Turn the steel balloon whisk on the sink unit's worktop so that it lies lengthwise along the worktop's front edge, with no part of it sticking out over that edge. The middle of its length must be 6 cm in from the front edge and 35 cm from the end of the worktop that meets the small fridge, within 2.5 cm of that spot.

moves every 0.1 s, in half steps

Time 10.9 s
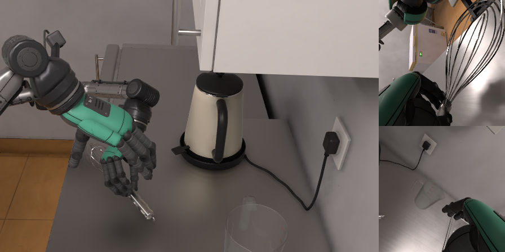C537 R474627393500600500600500505096t515488623i521606624m504606625r487607622l472604602e401633349 L471691445533581451584499554013t515468624i521440625m504439626r488445622l472444609e414678522

L440502488500540502500e502502494
L440506488500540502500e502504494
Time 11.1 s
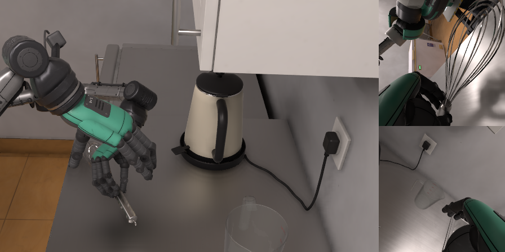C537 R474627393500600500600500505096t515488623i521606624m504606625r487607622l472604602e401633349 L465691443525581446591500542013t515468624i521440625m504439626r488445622l472444609e414678521

L438506488500542500500e504504492
L440512488500542500500e506510490
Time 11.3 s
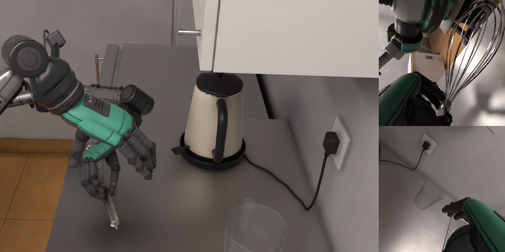C537 R474627393500600500600500505096t515488623i521606624m504606625r487607622l472604602e401633349 L458692442517581443596500529013t515468624i521440625m504439626r488445622l472444609e414679521

L444514487500540500500e506510488
L456522489500534502500e506512488
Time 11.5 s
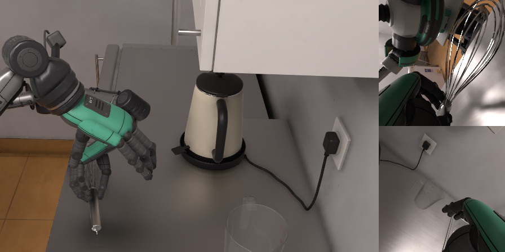C537 R474627393500600500600500505096t515488623i521606624m504606625r487607622l472604602e401633349 L452694441509581441599499515013t515468624i521440625m504439626r488445622l472444609e414680520

L470524493500528502500t499489497m501506498
L484528496502518500500
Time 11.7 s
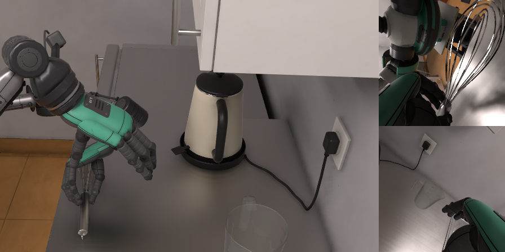C537 R474627393500600500600500505096t515488623i521606624m504606625r487607622l472604602e401633349 L449696440503580441600500505013t515468624i521440625m504439626r488445622l472444609e415681519

L492526498502510500500
L496520500
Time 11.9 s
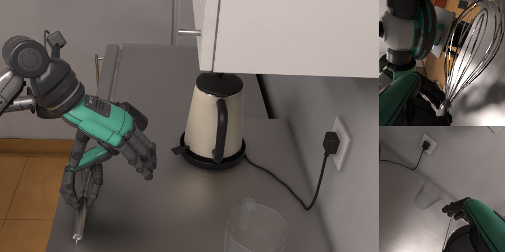C537 R474627393500600500600500505096t515488623i521606624m504606625r487607622l472604602e401633349 L448699440501581441600500501013t515469624i521441625m504439626r488445622l472444609e415683518

L498514500
hold
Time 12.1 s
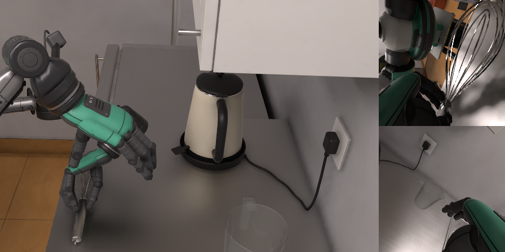C537 R474627393500600500600500505096t515488623i521606624m504606625r487607622l472604602e401633349 L448700440500581441600500500013t515469624i521441625m504439626r488445622l472444609e415683518

hold
hold
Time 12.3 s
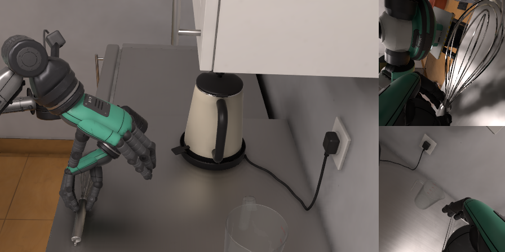C537 R474627393500600500600500505096t515488623i521606624m504606625r487607622l472604602e401633349 L448700440500581441600500500013t514468624i521441625m504439626r488445622l472444609e415683518

Lt500491497i500505498m500504498
L500500500t500497499i500502499m500502499
